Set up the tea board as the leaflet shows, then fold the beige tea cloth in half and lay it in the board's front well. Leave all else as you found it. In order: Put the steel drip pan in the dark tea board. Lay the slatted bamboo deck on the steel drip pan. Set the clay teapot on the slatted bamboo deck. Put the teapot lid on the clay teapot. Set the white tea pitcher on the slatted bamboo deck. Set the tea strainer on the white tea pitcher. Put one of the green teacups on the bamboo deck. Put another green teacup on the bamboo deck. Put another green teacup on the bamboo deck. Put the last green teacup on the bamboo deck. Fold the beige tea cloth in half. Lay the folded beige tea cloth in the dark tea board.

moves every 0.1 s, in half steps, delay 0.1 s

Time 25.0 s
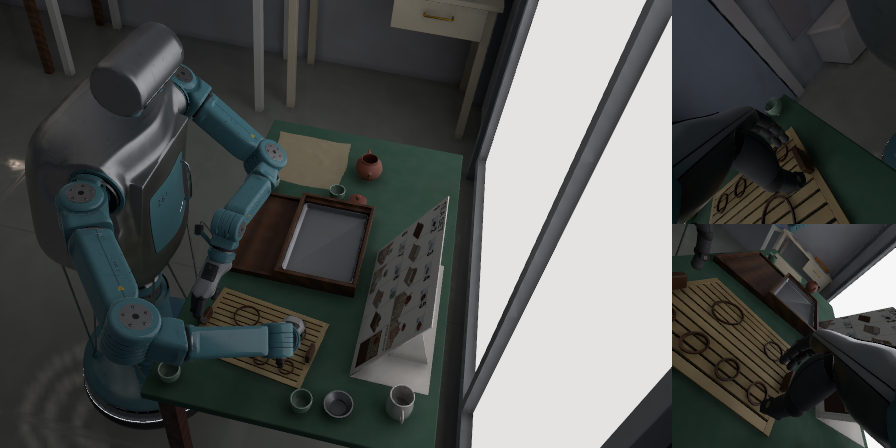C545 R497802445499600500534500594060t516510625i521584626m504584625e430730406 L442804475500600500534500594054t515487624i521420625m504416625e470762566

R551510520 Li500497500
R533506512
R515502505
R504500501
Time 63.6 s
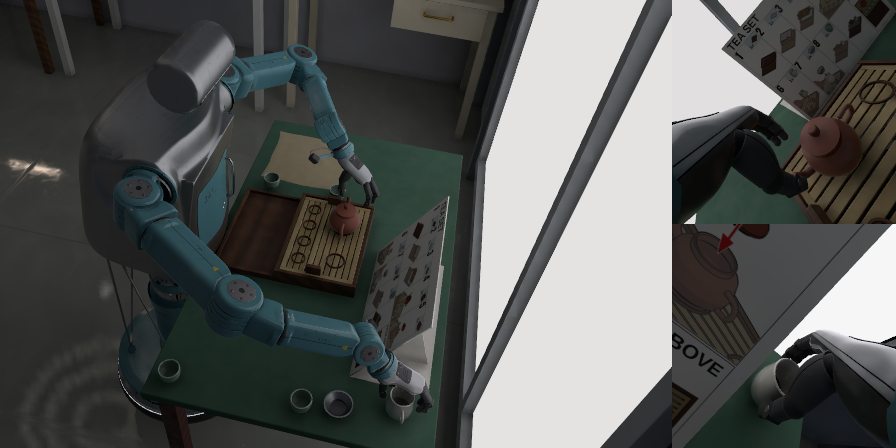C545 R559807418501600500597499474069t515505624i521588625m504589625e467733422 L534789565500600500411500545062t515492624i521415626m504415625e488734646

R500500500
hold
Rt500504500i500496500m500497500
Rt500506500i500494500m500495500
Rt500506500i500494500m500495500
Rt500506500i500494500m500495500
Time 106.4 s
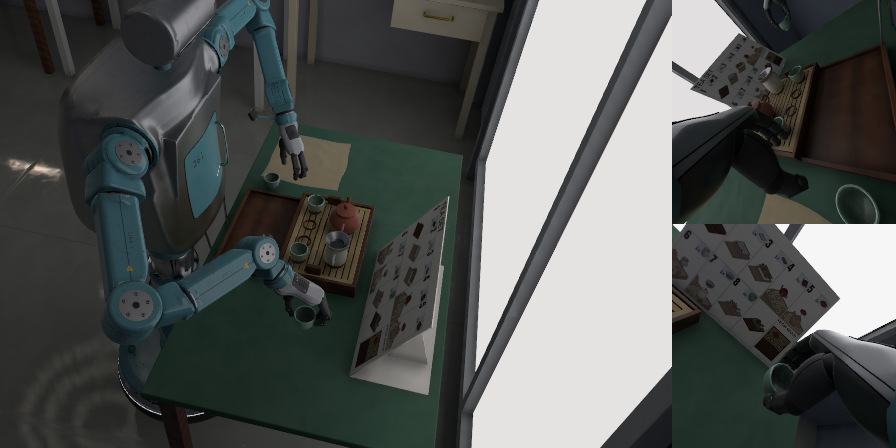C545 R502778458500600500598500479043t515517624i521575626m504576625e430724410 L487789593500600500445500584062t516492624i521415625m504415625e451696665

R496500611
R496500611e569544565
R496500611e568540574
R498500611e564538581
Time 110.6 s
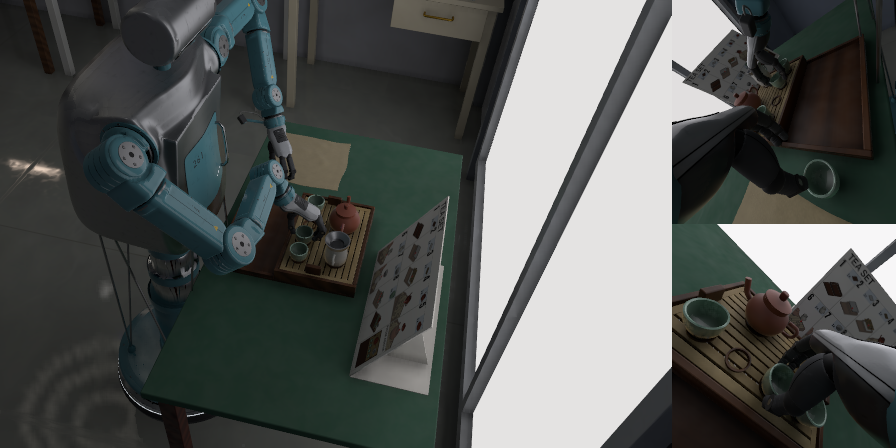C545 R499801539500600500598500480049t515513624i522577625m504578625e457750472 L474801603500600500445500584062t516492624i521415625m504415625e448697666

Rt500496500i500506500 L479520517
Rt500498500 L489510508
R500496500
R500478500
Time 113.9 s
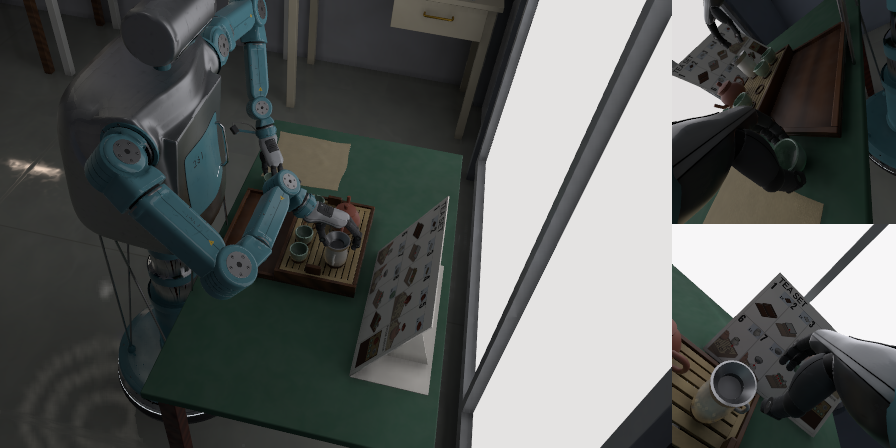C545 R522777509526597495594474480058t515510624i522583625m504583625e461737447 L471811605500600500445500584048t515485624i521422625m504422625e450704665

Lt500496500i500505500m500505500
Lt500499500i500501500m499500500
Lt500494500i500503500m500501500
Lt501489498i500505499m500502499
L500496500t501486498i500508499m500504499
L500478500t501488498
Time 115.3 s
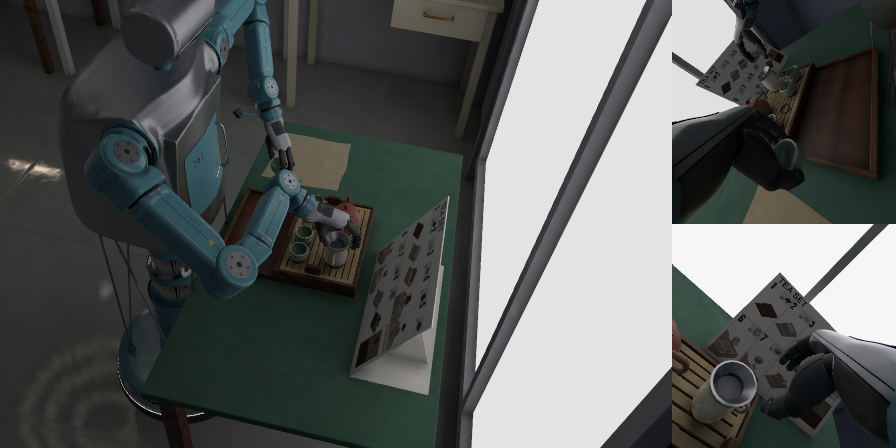C545 R522777509526597495594474480058t515510624i522583625m504583625e461737447 L482788589500600500437500578043t515483624i521425625m504424625e451698665

L558492406500490500500
L558492406500490500500e539626451
L558494406500490500500e550616437
L556496407500490500500e554604424
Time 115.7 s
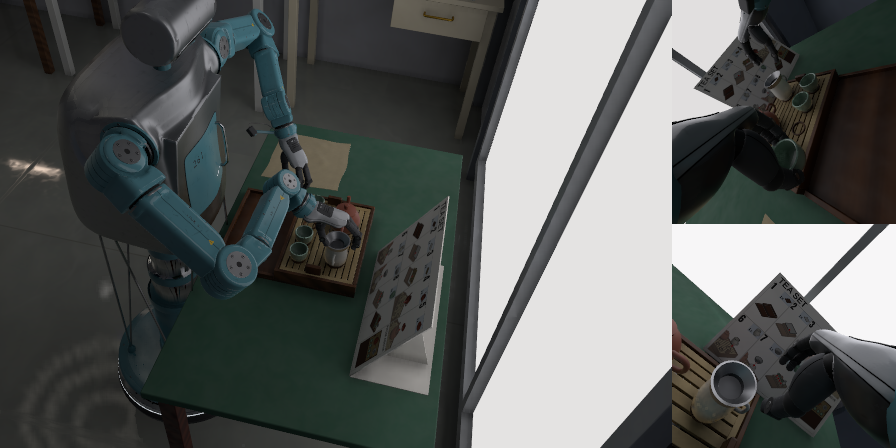C545 R522777509526597495594474480058t515510624i522583625m504583625e461737447 L494787568500600501432499573043t515483624i521425625m504424625e459726656

L553502411500490498500
L540528435500492498500
L523554465500492498500
L507556486
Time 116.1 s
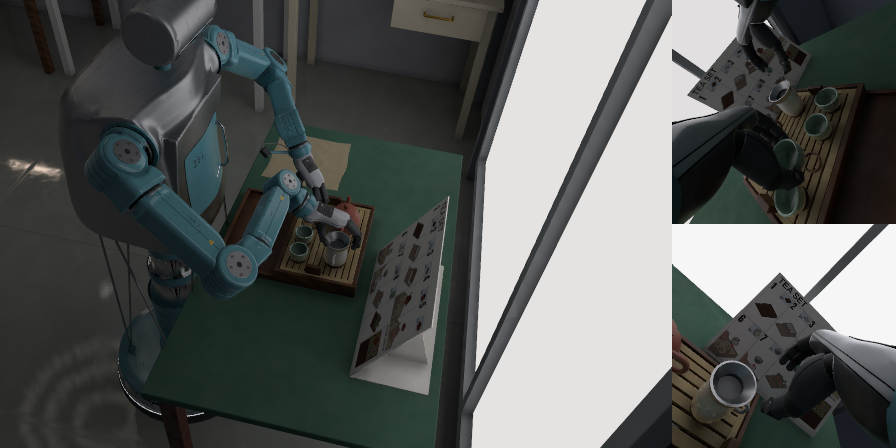C545 R522777509526597495594474480058t515510624i522583625m504583625e461737447 L503792554500600501427499568043t515483624i521425625m504424625e465741641

L500542498498496500500
L500522500
hold
hold
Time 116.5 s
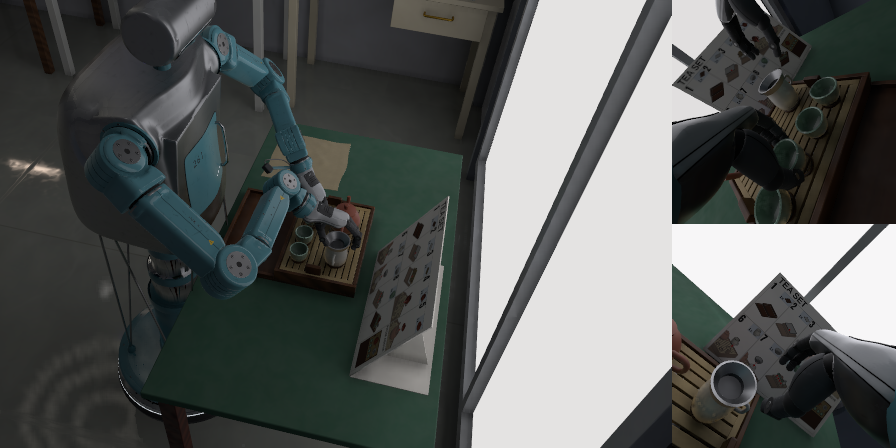C545 R522777509526597495594474480058t515510624i522583625m504583625e461737447 L503798554499600500426499567043t515483624i521425625m504424625e463744640

hold
L500502500500500498500
L500506500499500494500
L500510500499500494500
L500512502
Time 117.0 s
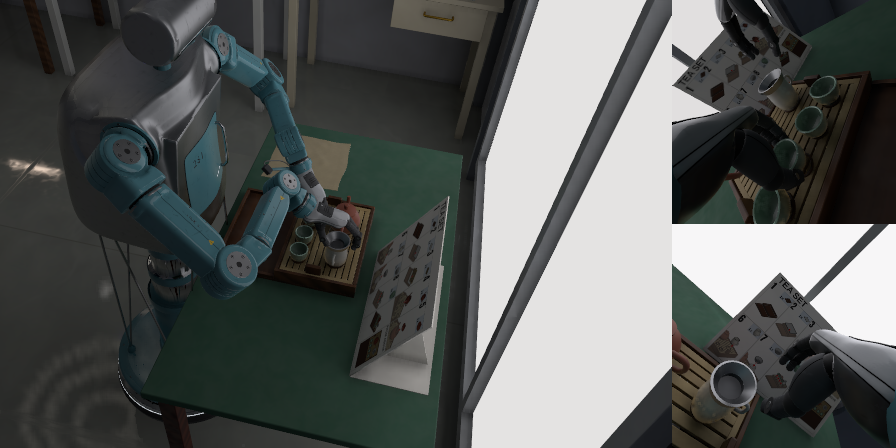C545 R522777509526597495594474480058t515510624i522583625m504583625e461737447 L503799554502600500426502567043t515483624i521425625m504424625e462744640

L500512500
L500510500
L500500500
hold
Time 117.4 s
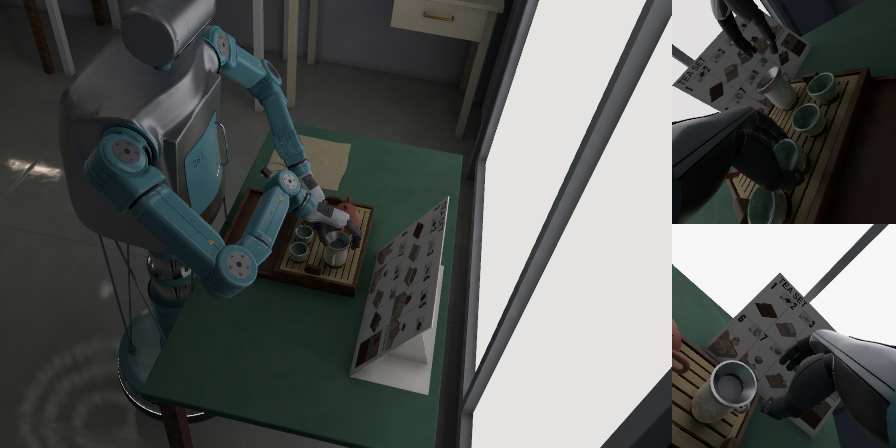C545 R522777509526597495594474480058t515510624i522583625m504583625e461737447 L503801554502600499426502567043t515483624i521425625m504425625e462745640

hold
hold
hold
hold
L500492502
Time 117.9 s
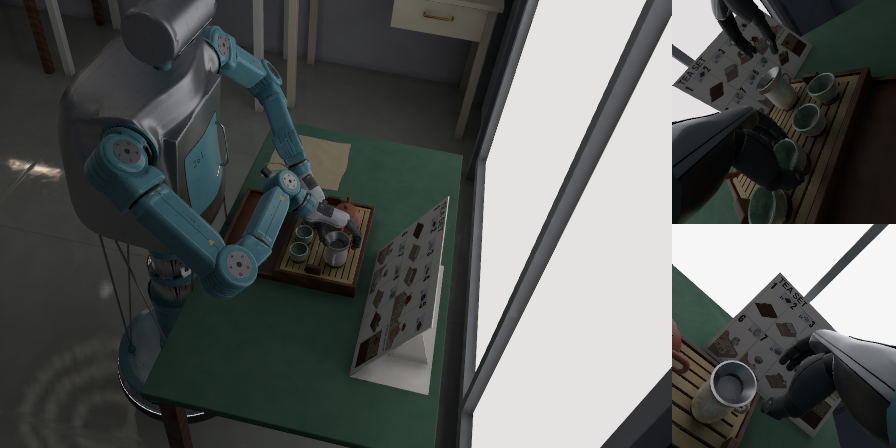C545 R522777509526597495594474480058t515510624i522583625m504583625e461737447 L503800554502600499426502567043t515483624i521425625m504425625e462745640

L500486502
L500490500
hold
hold
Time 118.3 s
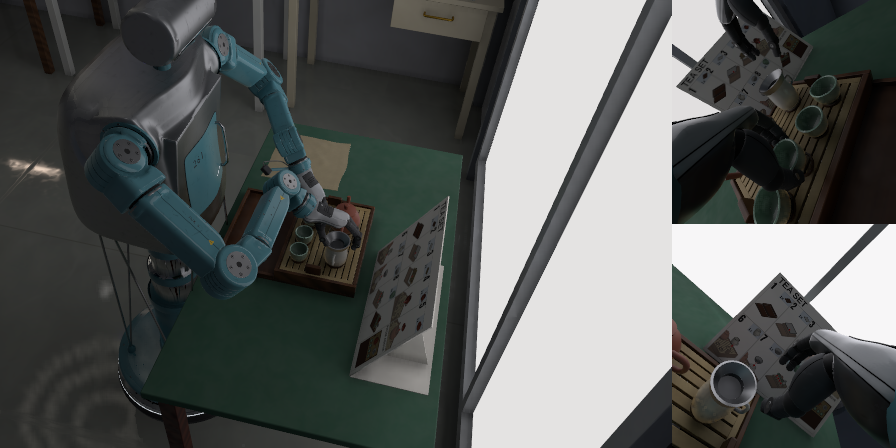C545 R522777509526597495594474480058t515510624i522583625m504583625e461737447 L503798554503600499426502567043t515483624i521425625m504425625e462744640

hold
L500504500
L500508498
L500510498
L500510500
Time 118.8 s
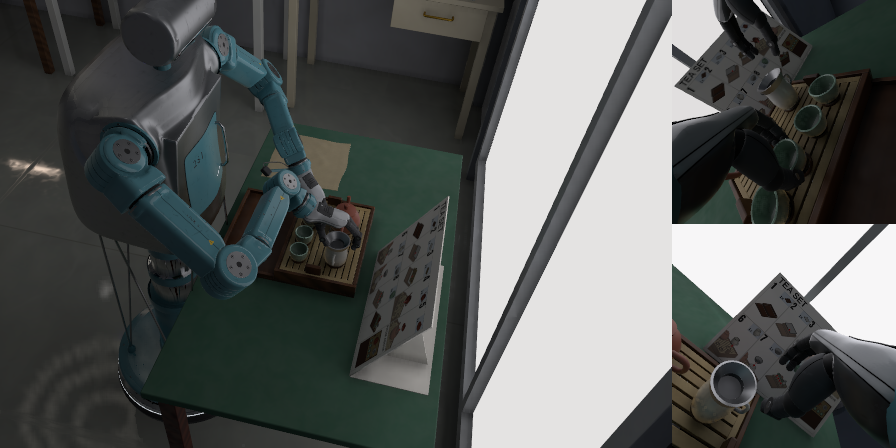C545 R522777509526597495594474480058t515510624i522583625m504583625e461737447 L503800554502600500426502567043t515483624i521425625m504425625e462745640

L500510500
L500510500t500486498i500508499m501505499
L502510500
L500500500
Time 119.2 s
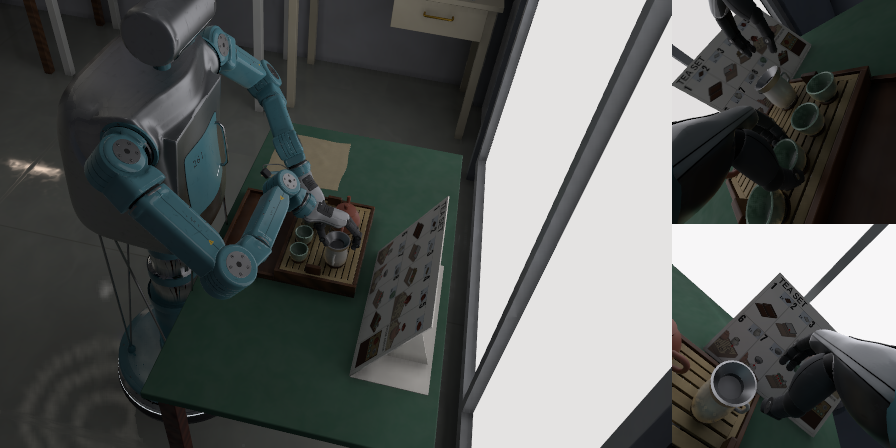C545 R522777509526597495594474480058t515510624i522583625m504583625e461737447 L503801554503600499426502567043t515483624i521426625m504425625e461745640

hold
hold
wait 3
Lt500489498i499506499m500504499
Lt500496500i500502500m500501500
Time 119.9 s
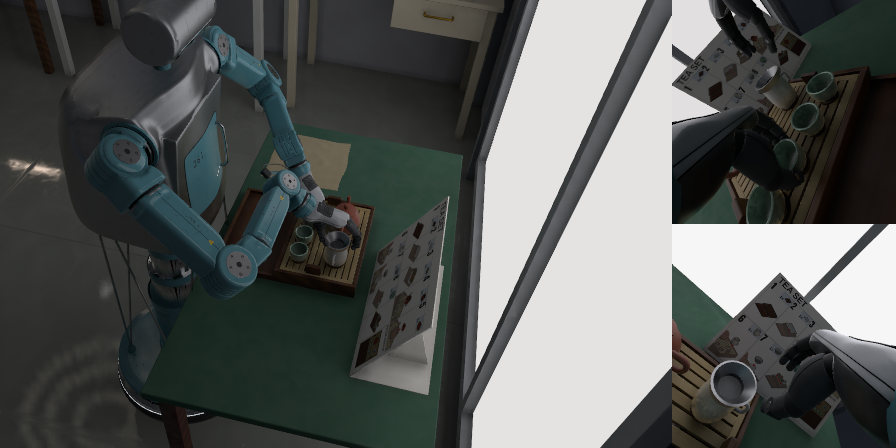C545 R522777509526597495594474480058t515510624i522583625m504583625e461737447 L503801554502600499426502567045t514484624i521425625m504424625e461745640

Lt500501500i500499500m500499500
Lt500501500i500499500m500499500
Lt500502500i500498500m500498500
Lt500502500i500498500m500497500
Lt500505500i500494500m500495500
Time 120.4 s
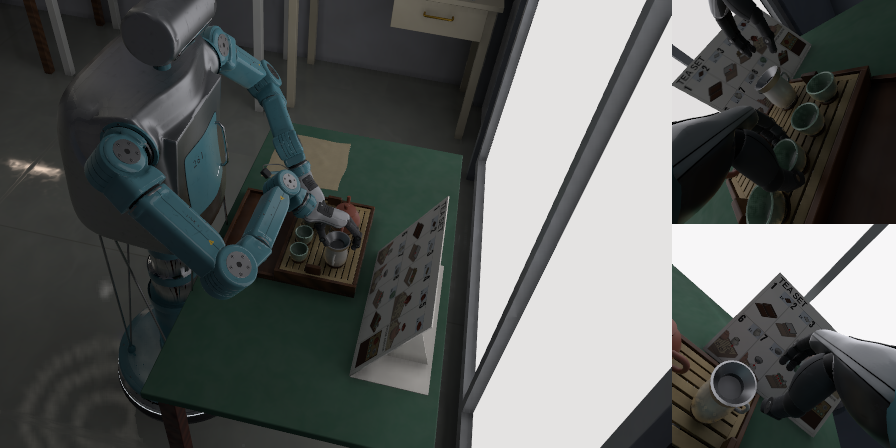C545 R522777509526597495594474480058t515510624i522583625m504583625e461737447 L503801554503600500426502567050t514486624i521422625m504421626e461745640

Li500494500m500495500
Lt501503500
hold
L502496500
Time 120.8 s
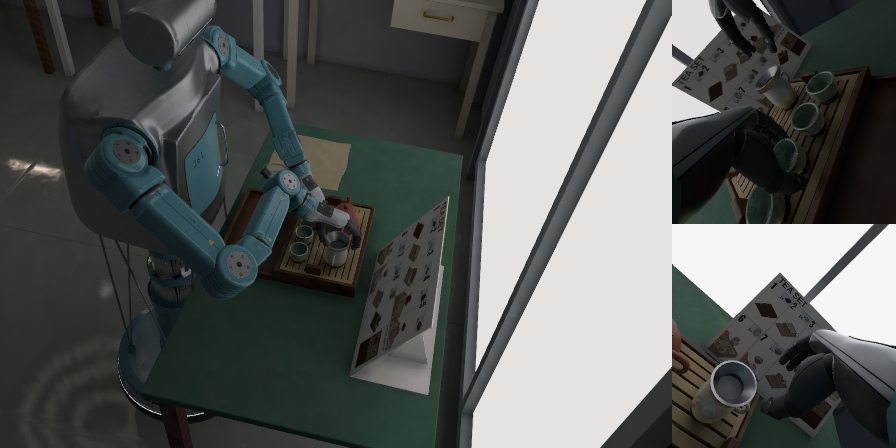C545 R522777509526597495594474480058t515510624i522583625m504583625e461737447 L503801554503600499426502567058t515490624i521417625m504417625e461745640

L500482500
L500462500
L500436500500492500500
L505420505500484500500
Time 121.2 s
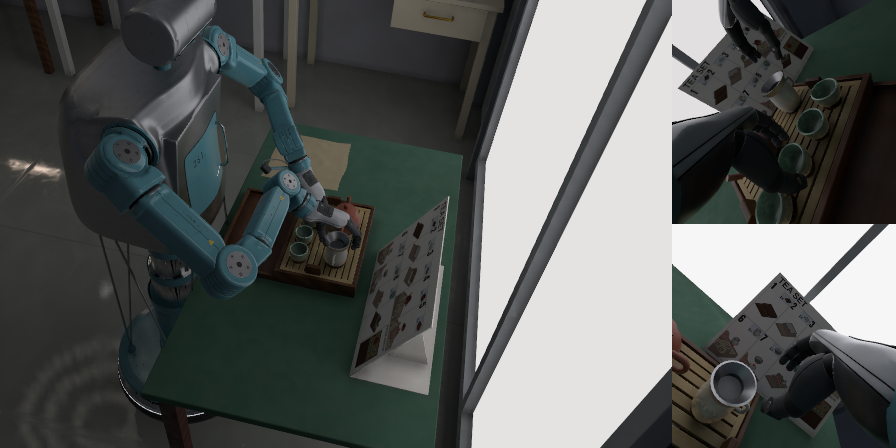C545 R522777509526597495594474480058t515510624i522583625m504583625e461737447 L503793554503600499424502565058t515490624i521417625m504417625e463743640

L519424523500476502500
L537442541500470502500
L558472551500468502500
L574496550500468502500
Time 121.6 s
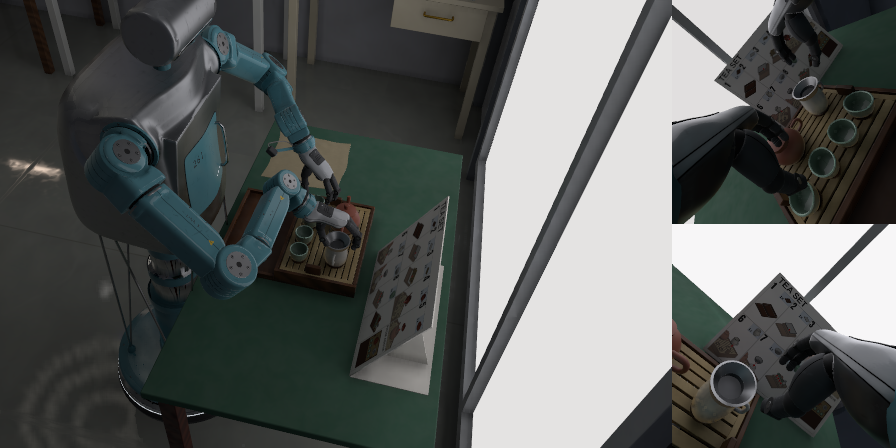C545 R522777509526597495594474480058t515510624i522583625m504583625e461737447 L513781562501600500411501546058t515490624i521417625m504417625e465739643

L586510531500470502500
L590516512500472500500
L582522503500474500500e530516459
L567528500500478500500
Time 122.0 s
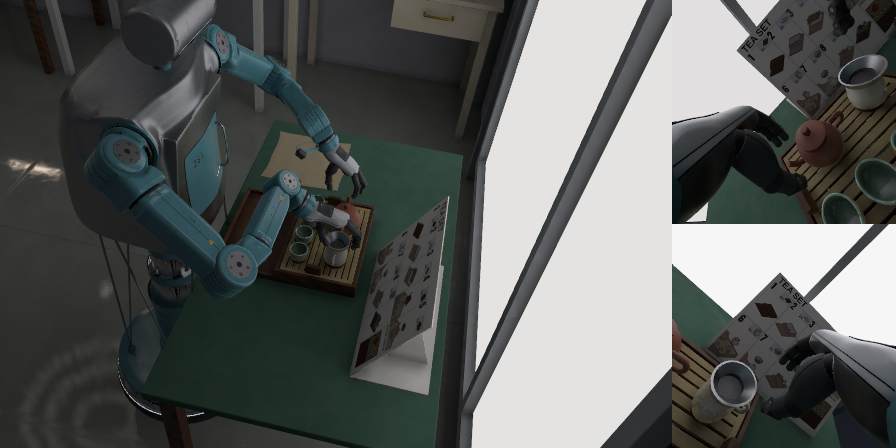C545 R522777509526597495594474480058t515510624i522583625m504583625e461737447 L531785565500600500404500527058t515490624i521417625m504417625e470741637

L541530500502486500500
L516528499502492500500
L504518499500496498500
hold
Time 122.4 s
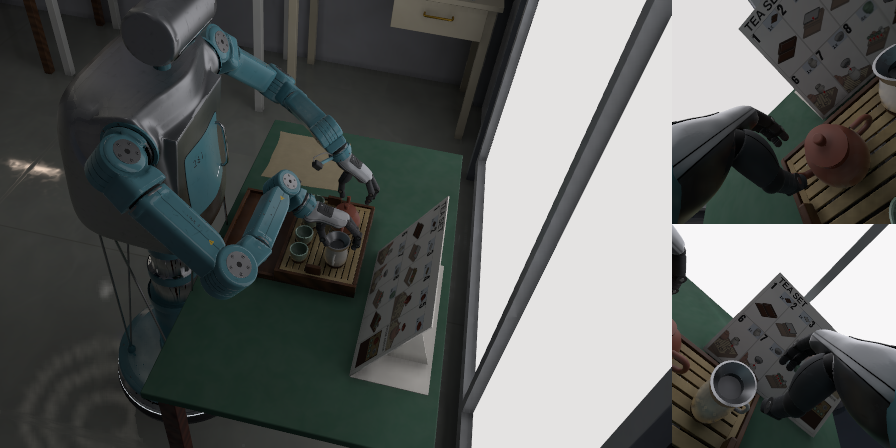C545 R522777509526597495594474480058t515510624i522583625m504583625e461737447 L534790565500600500402500521058t515490624i521417625m504417625e471744633

hold
hold
hold
B498503500
B494508500
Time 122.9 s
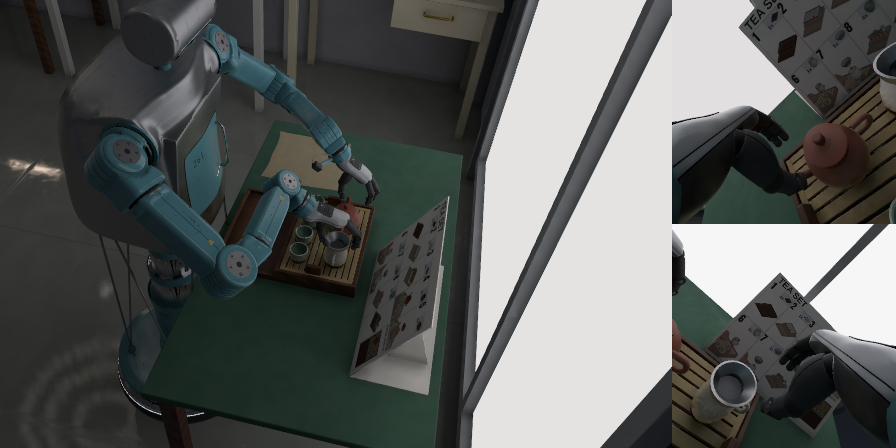C545 R522777509526597495594474480058t515510624i522583625m504583625e461737447 L534790566500600500402500521058t515490624i521417625m504417625e471744634

B489514500
B485519500
B481525500
B478530501
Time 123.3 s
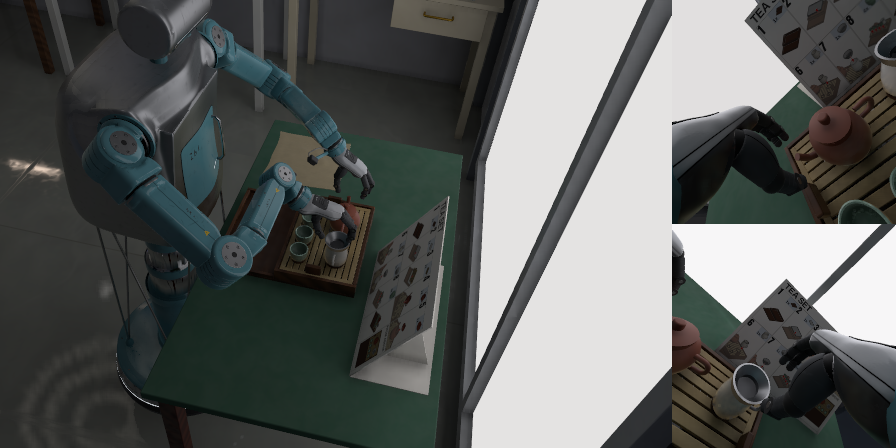C545 R517777518526597495594474480058t515510624i522583625m504583625e457737456 L530790575500600500402500521058t515490624i521417625m504417625e467744643

B474534501
B471538500
B468542500
B465546501
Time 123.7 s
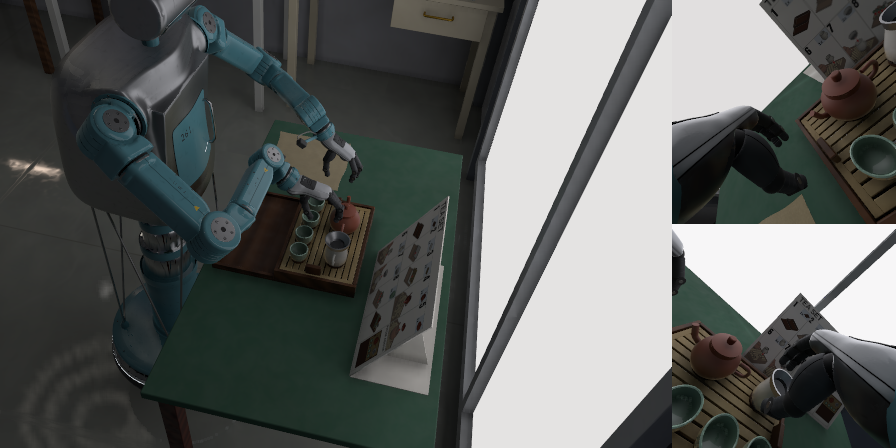C545 R507777541526597495594474480058t515510624i522583625m504583625e448737476 L519790598500600500402500521058t515490624i521417625m504417625e457744662

B463549501
B462551500
B460553500
B459554501
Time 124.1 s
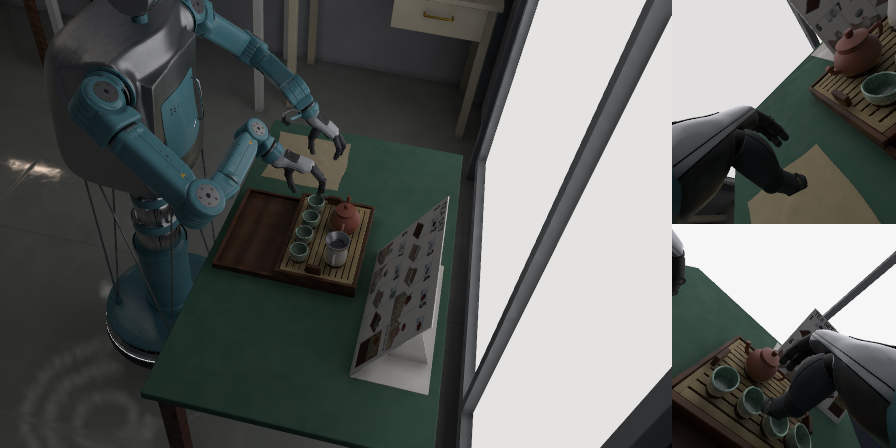C545 R496777564526597495595474480058t515510624i522583625m504583625e436737502 L508790621500600500402500521058t515490624i521417625m504417625e445744689

B458555501
B458555501
B458555501
B459554500
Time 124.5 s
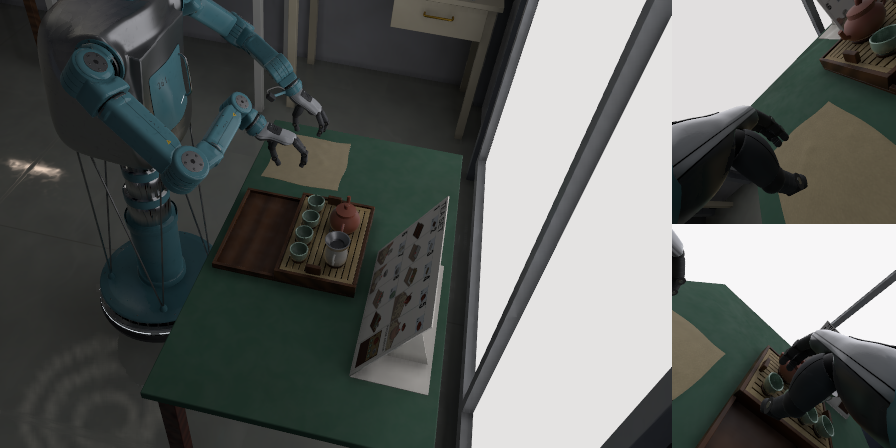C545 R481777597526597495595474480058t515510624i522583625m504583625e423737531 L493790653500600500402500521058t515490624i521417625m504417625e431744717

B460553500
B462551501
B464548501
B466545500
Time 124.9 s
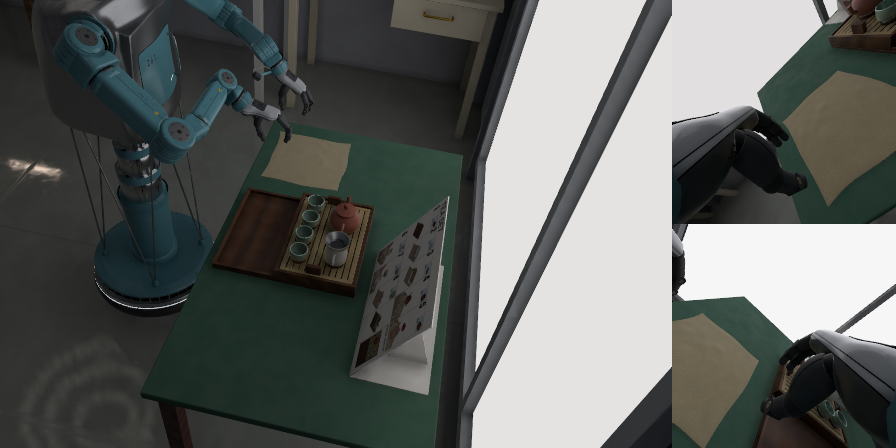C545 R470777620526597495595474481058t515510624i522583625m504583625e410737557 L482790676501600500402501520058t515490624i521417625m504417625e419744744

B468541500
B471537501
B475533501
B479529500
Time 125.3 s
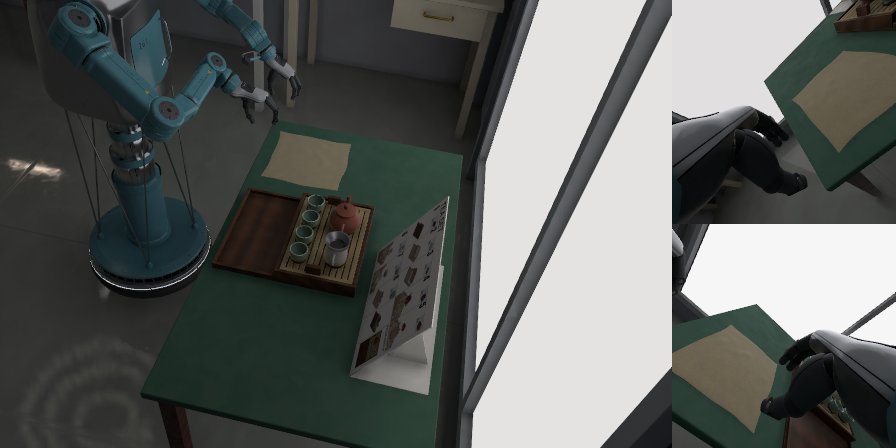C545 R460777641526597495595474481058t515510624i522583625m504583625e401737576 L472789698501600500402501520058t515490624i521417625m504417625e409744763

B482524500
B486518500
B491512500
B495507500
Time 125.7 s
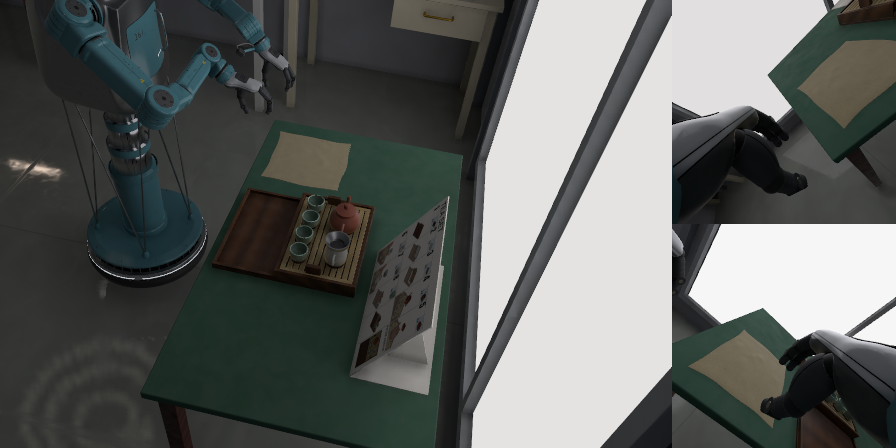C545 R456777649526597495595474481058t515510624i522583625m504583625e397737586 L468789706501600500402501520058t515490624i521417625m504417625e405744773

hold
hold
hold
hold
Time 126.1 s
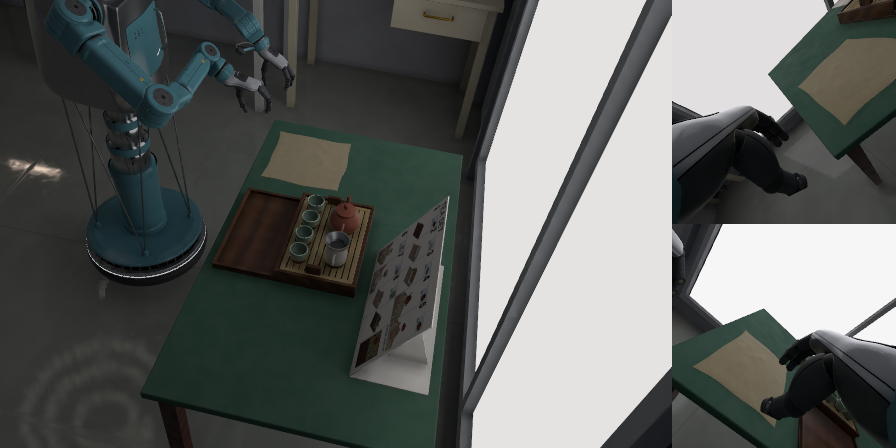C545 R456777649526597495595474481058t515510624i522583625m504583625e396737587 L468790706500600500402500520058t515490624i521417625m504417625e404744773

hold
R510512490t500503500i500498500m500499500 L507506486500500498500t500497500i500502500m500502500
R521526475 L518514468499500494500i500501500m500501500
R534542458t500507500i499496500m500498500 L530524447498500490500t500493500i500504500m500502500
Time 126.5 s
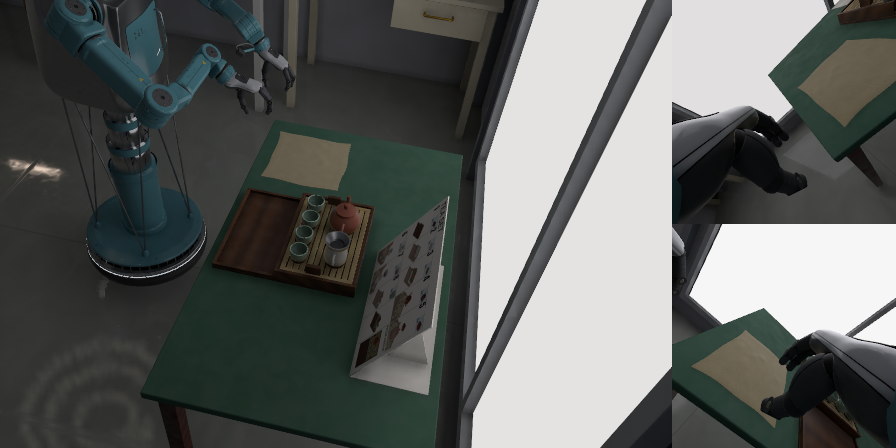C545 R458780647525597495595474481055t515512624i522581625m504583625e395738586 L470791703502600500402502520055t515488624i521418625m504418625e405745770

R542552448t500501500i499500500m500500501 L537532433498500488500t500499500i500501500m500501500
R547558443t500505500i500496500m500498500 L540534426497500484500t500495500i500504500m500503500
R549560441500502500500t500499500i500499500m500498500e493500485 L541534424496500482500t500501500i500501500m500502500
R549560439t500503500i500498500e496498491 L541536422496502482500
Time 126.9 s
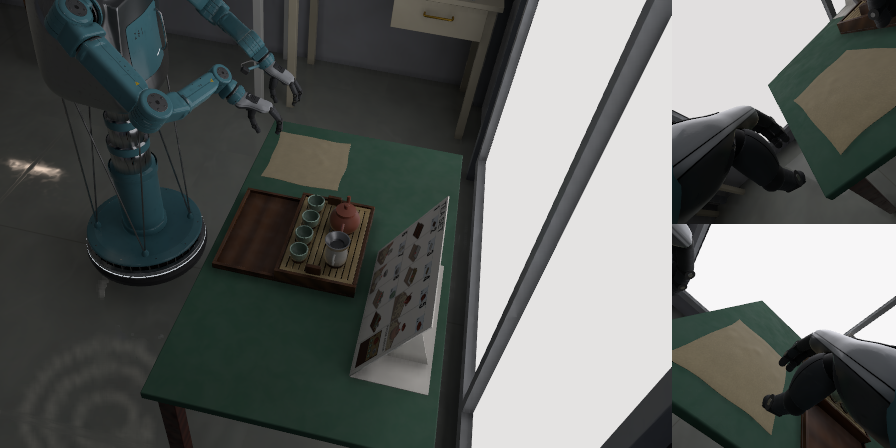C545 R470793634525597495595474480049t515516624i521578625m504581625e393738582 L480799686514599497403514520049t515484625i521421625m504420626e408752755

R549558441t500498500i500501500 L541536424496502482500
R544554446m500499500 L539532431497500484500
R538548455 L533528440498500488500
R528534468 L526520456498500490500
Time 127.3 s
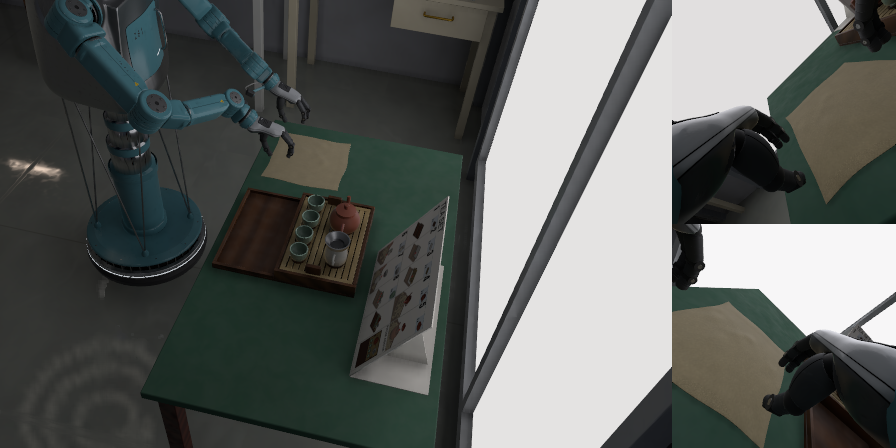C545 R478805623525597495595475480050t515515624i521579625m504580625e392739583 L488805671523597495405524520050t515486624i521421625m504421626e410754739

R518522478 L516514470
R508510488 L507508486
R504504497 L501502496500500498500
hold
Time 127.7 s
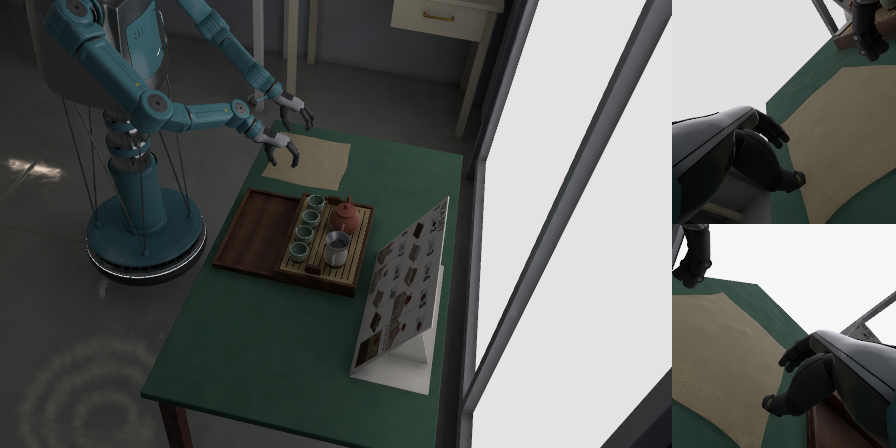C545 R480807621525597495595474480050t515514624i521579625m504580625e393740584 L490807669525597495406526520050t515486624i521421625m504421626e411754734

hold
R500514500 L504514501
R502528498 L506528501
R502532498 L504532499498500500500
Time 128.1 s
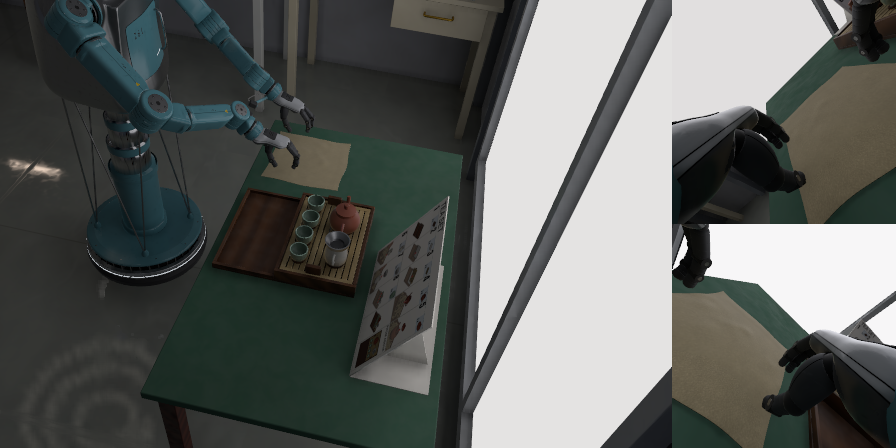C545 R480810620525597495594474480050t515514624i521579625m504580625e392741585 L490810669525597495406526520050t515486624i521421625m504421626e410755733

R502526500 L502528500
R500520500 L502522500
R498518502 L498516500
R486510503500500498500e496504499 L487510505500500498500e494504509
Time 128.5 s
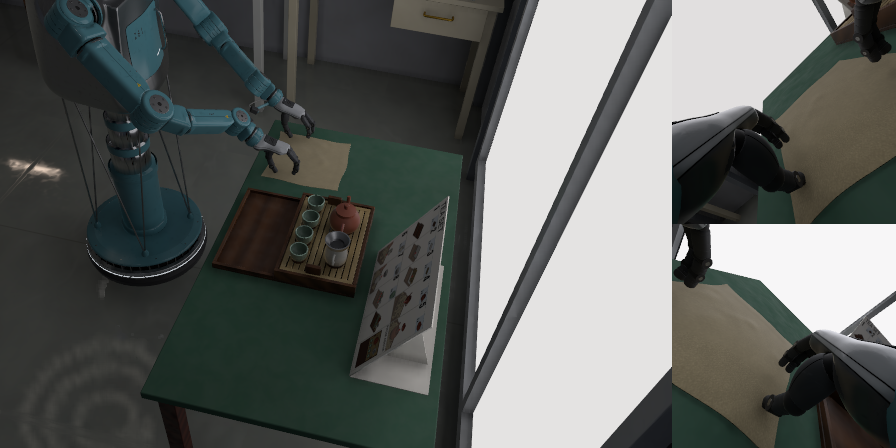C545 R481814621525597495594474480050t515515624i521579625m504579625e392743588 L490814668525597494406526520050t514485624i521421625m504421626e410755731

R472508504497500496500e487506486 L475510507499500496500e484512522
R463506508497500495500e480512482 L465508509499500494500e475518526
R457504509498500492500t500494501 L457504509498500492500t501507501e469520529
R455502509498500492500t500491501 L455504511498500492500t501510501
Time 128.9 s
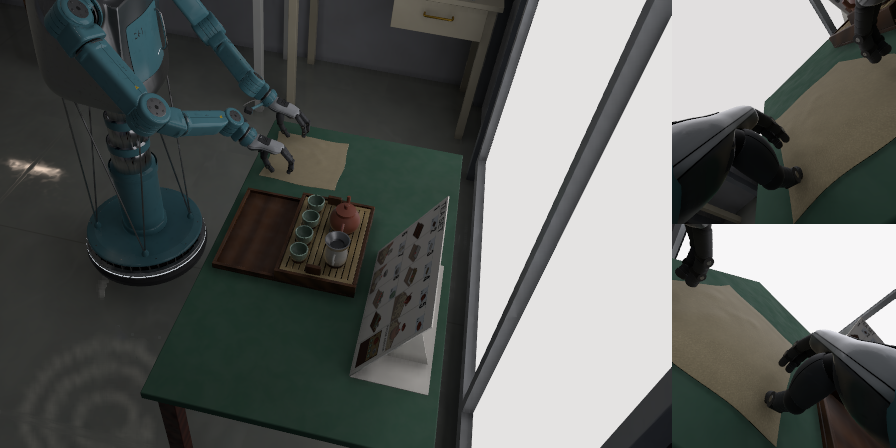C545 R474814622530595493593470480044t515520624i521579625m504579625e388744584 L484814670530595493407530520043t515479624i521421625m504421626e406758736

R457504509498500492500t500490501 L457504511498500492500t500511501
R457504509498500492500t500490500 L457504511501498494500t500512501
R457504507499500494500t500489500 L457506509501498494500t500513501
R460504506499500496500t500488500 L463506510499500494500t500513500
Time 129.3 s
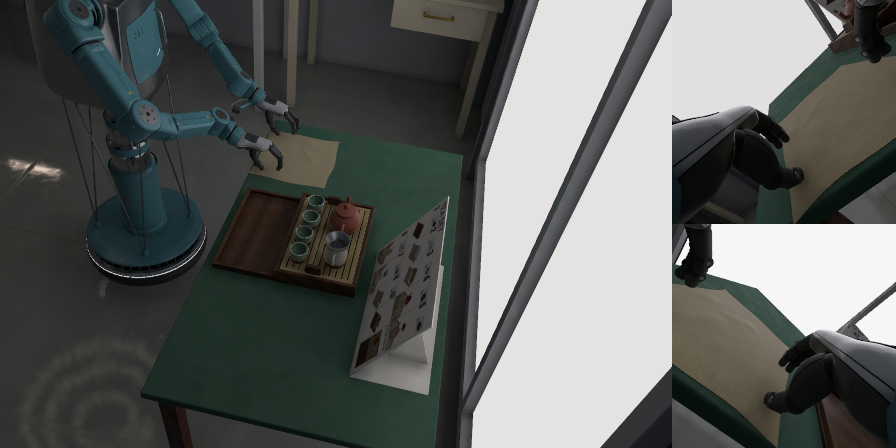C545 R465813624536593493591464481047t516517624i521579625m504579625e383747581 L475813672536593492409537519045t516481624i521421625m504421626e399761741

R467502507499500496500t499488500 L467504509499500496500t500514500
R473494506498500492500 L473496508498500492500t500515500
R474486503497500486500t499489501e488504490 L475486507498500488500
R468486505494500481500 L469486508496500480500t499511500
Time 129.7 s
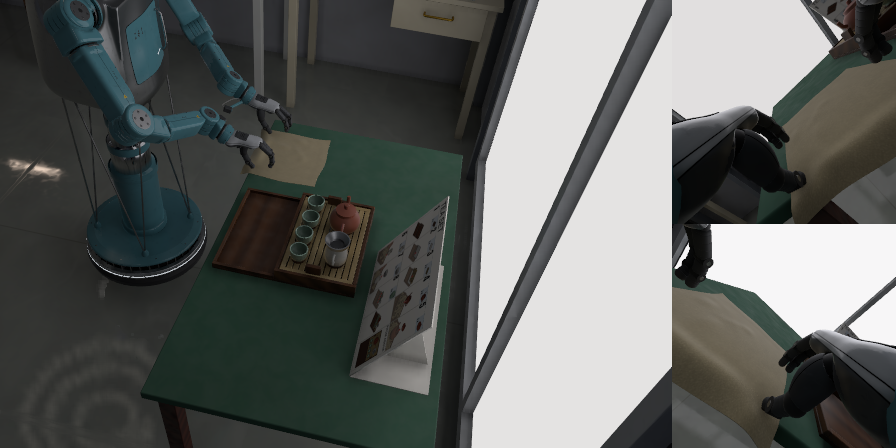C545 R460811625543590491588456481057t514507624i521579625m504579625e379749579 L470811673542590490412543519058t516493624i521421625m504421626e393763745

R463490508493500475500t500501500 L463490510494500473500t499502500
R457494509494500469500t501507500 L457496511495500468500t500493500e452512516
R455498509493500467500t501508500 L455498509493500467500t500491500e458510513
R457504509493500467500 L457504509493500467500t500493500
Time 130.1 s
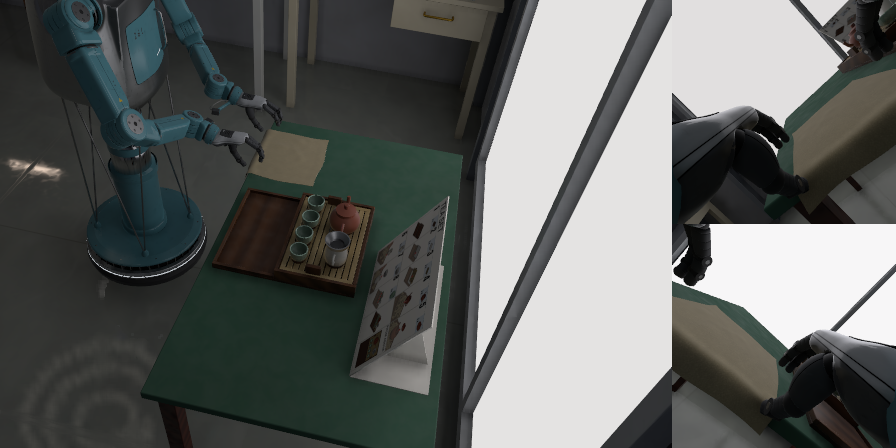C545 R451810626562578487576437484052t515512625i521579625m504579625e373753580 L462810675562578486424563516053t515488624i521421625m504421626e384766748

R461514510493500467500 L461512508493498467500t500496500
R469528506493500467500 L469528506493498467500
R478542504493500467500 L478542504493500467500
R490546502494500469500 L490544500494502469500
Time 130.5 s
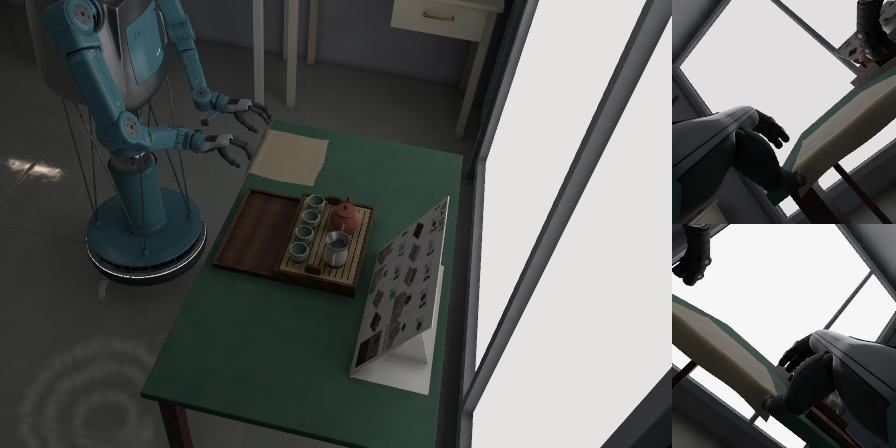C545 R446816628579559483558419488050t516514625i521579625m504579625e368760588 L456816676579560483442580512050t515486624i521421625m504421626e380767745

R500540502495500475500 L500538498494500473500
R514528497497500484500 L513528495496500482500
R527516492498500492500 L527516494498500492500
R531508494 L534508495
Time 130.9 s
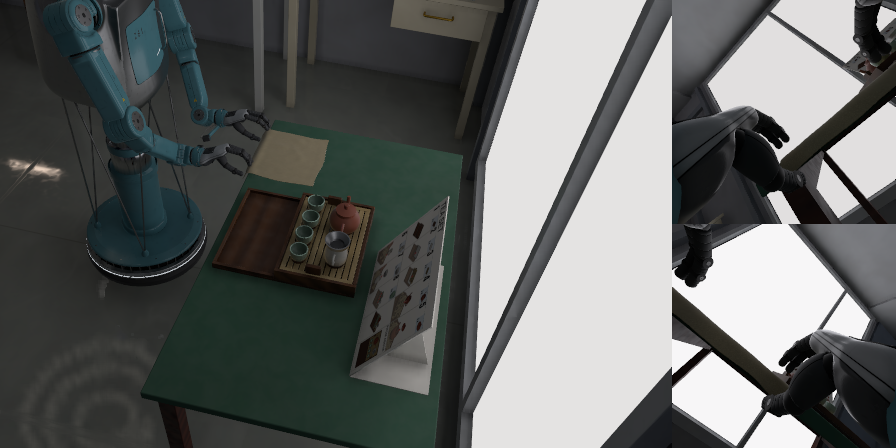C545 R449820627585550482549413490050t516514625i521579625m504579625e369763601 L459820675585549481452587510050t515486624i521421625m504421626e384767732

R529502494 L530502496
R518500496 L516500497
L506500499
hold
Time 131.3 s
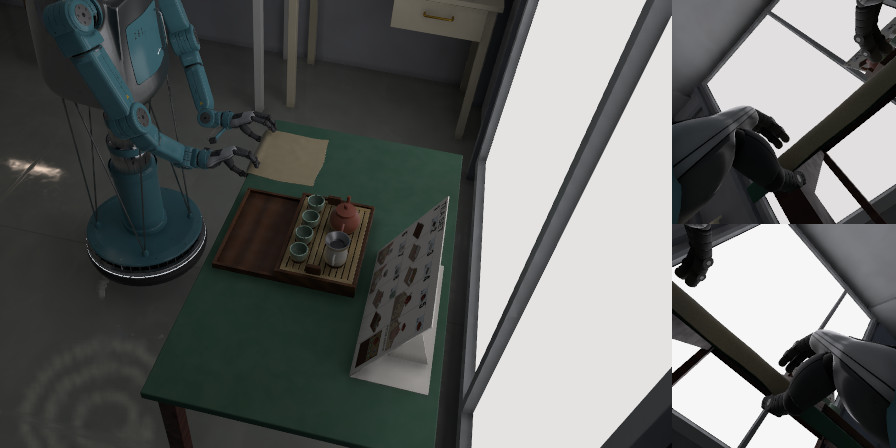C545 R453821626585550482549413490050t516514625i521579625m504579625e371763603 L463820674585550482451587510050t515486624i521421625m504421626e386767730

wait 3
R498498500t500504500i500495500m500495500 L498498500t500495500i500505500m500505500
R496496501500502500500 L496496501
R496494501t500504500i500495500m500495500 L496496501i500505500m500505500
R496494499t499505500i500496500m500495500 L496496501t500496500i500505500m500505500
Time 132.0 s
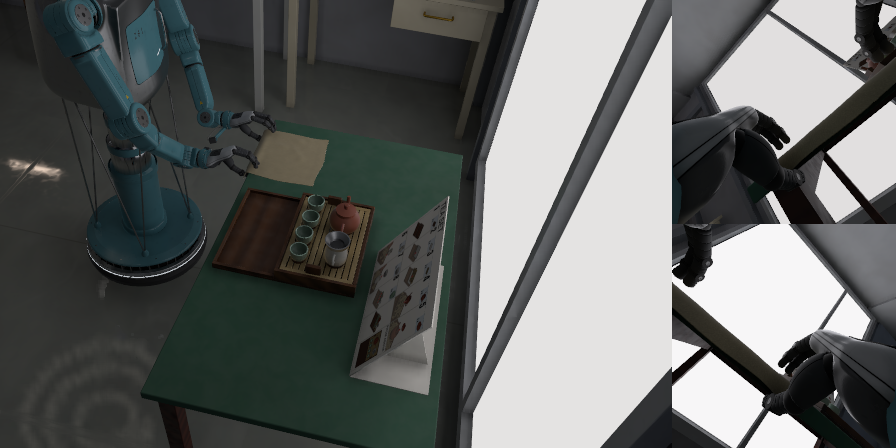C545 R453820627585550481549413489043t516517625i521575625m504575625e370763602 L463820675585550482451587510042t515482624i521425625m504425626e386767731

R496496499i500496500m500495500 L496494501t500496500i500505500m500505500
R496496501t500505500i500496500m500495500 L496494501t500496500i500505500m500505500
R496494503t500505500i500496500m500495500 L496496501t500496500i500505500m500505500
R496494501t500506500i500496500m500495500 L494496501t500496500i500505500m500505500
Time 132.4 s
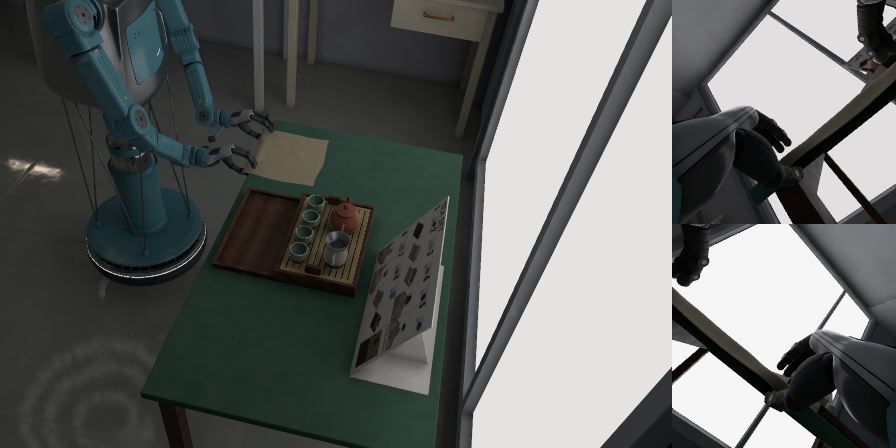C545 R452819627585550481549413489031t515523625i521570625m504568625e370762600 L462819675585550482451587510031t516477625i521432625m505432626e385767733

R496496499t500505500i500496500m500495500 L494496501t500495500i500505500m500506500
R496496501t500506500i500496500m500495500 L496494501t499495500i500505500m500506500
R496494501t500506500i500496500m500495500 L496494501t499495500i500505500m500506500
R496494501t500506500i500496500m500495500 L496496501t500495500i500506500m500506500
